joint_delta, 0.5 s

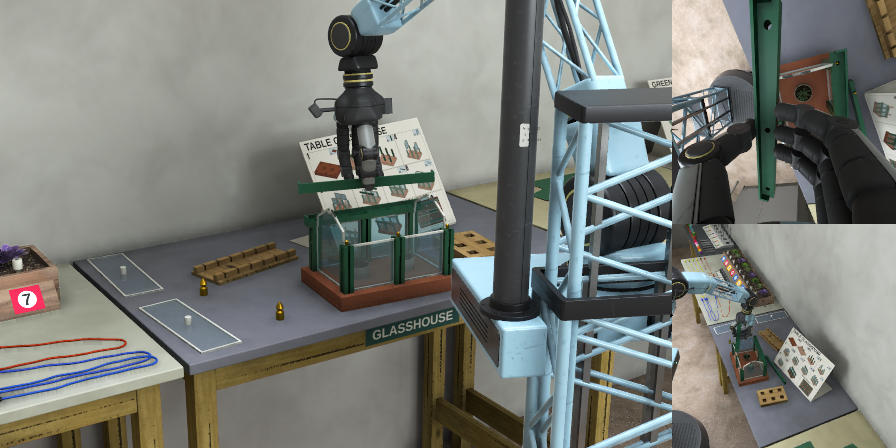R joints -19 22 16 104 -3 63 34, 548 321 251, -15 -4 -99, 99 3 -16, 18, tips 0 -45 177, 30 -3 167, 0 -3 167, -30 -3 167. Torso joints 471. Base. Camera -1418 648 792, 94 -13 -31, -14 -99 -1

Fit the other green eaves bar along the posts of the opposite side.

R570500531548479487312485t500511499i500496498m500496497r500496498
